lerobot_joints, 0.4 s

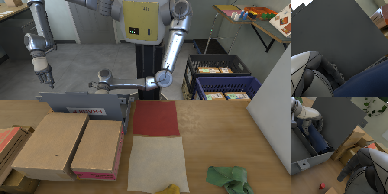R joints 95 93 -133 119 41 1 45, 563 -392 163, 11 9 -99, 78 62 14, 23, tips 14 23 134, 16 78 135, 7 47 80, -11 43 71. L joints 39 2 -63 80 -37 -86 86, 670 -72 90, 56 14 -81, -79 -19 -58, 41, tips 12 -8 134, 25 -65 136, 7 -65 136, -11 -66 132. Torso joints 698. Base. Camera 1047 297 682, -69 -21 -69, -28 96 -1
{"right_j1.pos": 95.0, "right_j2.pos": 93.5, "right_j3.pos": -133.2, "right_j4.pos": 118.8, "right_j5.pos": 40.9, "right_j6.pos": 0.7, "right_j7.pos": 45.0, "right_grip.pos": 23, "right_thumb_x.pos": 14.1, "right_thumb_y.pos": 23.1, "right_thumb_z.pos": 133.9, "right_index_x.pos": 16.5, "right_index_y.pos": 78.5, "right_index_z.pos": 135.2, "right_middle_x.pos": 6.8, "right_middle_y.pos": 47.0, "right_middle_z.pos": 80.3, "right_ring_x.pos": -10.6, "right_ring_y.pos": 43.1, "right_ring_z.pos": 71.2, "left_j1.pos": 39.0, "left_j2.pos": 2.1, "left_j3.pos": -62.9, "left_j4.pos": 79.7, "left_j5.pos": -37.1, "left_j6.pos": -86.2, "left_j7.pos": 85.8, "left_grip.pos": 40, "left_thumb_x.pos": 11.6, "left_thumb_y.pos": -8.0, "left_thumb_z.pos": 133.8, "left_index_x.pos": 25.1, "left_index_y.pos": -65.3, "left_index_z.pos": 136.0, "left_middle_x.pos": 7.1, "left_middle_y.pos": -65.4, "left_middle_z.pos": 135.9, "left_ring_x.pos": -11.0, "left_ring_y.pos": -65.8, "left_ring_z.pos": 132.0, "t1.pos": 698.4, "forward.pos": 0.0, "left.pos": 0.0, "turn_left.pos": 0.0}

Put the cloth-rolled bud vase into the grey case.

{"right_j1.pos": 95.0, "right_j2.pos": 93.5, "right_j3.pos": -133.2, "right_j4.pos": 118.8, "right_j5.pos": 40.9, "right_j6.pos": 0.7, "right_j7.pos": 45.0, "right_grip.pos": 23, "right_thumb_x.pos": 14.3, "right_thumb_y.pos": 22.4, "right_thumb_z.pos": 133.9, "right_index_x.pos": 16.4, "right_index_y.pos": 78.5, "right_index_z.pos": 135.2, "right_middle_x.pos": 6.7, "right_middle_y.pos": 46.7, "right_middle_z.pos": 80.3, "right_ring_x.pos": -10.6, "right_ring_y.pos": 43.1, "right_ring_z.pos": 71.3, "left_j1.pos": 38.5, "left_j2.pos": 0.9, "left_j3.pos": -59.7, "left_j4.pos": 81.5, "left_j5.pos": -31.3, "left_j6.pos": -87.3, "left_j7.pos": 81.5, "left_grip.pos": 26, "left_thumb_x.pos": 14.6, "left_thumb_y.pos": -41.0, "left_thumb_z.pos": 128.8, "left_index_x.pos": 22.7, "left_index_y.pos": -49.5, "left_index_z.pos": 130.1, "left_middle_x.pos": 6.4, "left_middle_y.pos": -55.6, "left_middle_z.pos": 132.0, "left_ring_x.pos": -11.8, "left_ring_y.pos": -60.2, "left_ring_z.pos": 130.2, "t1.pos": 698.5, "forward.pos": -0.1, "left.pos": 0.0, "turn_left.pos": 0.0}
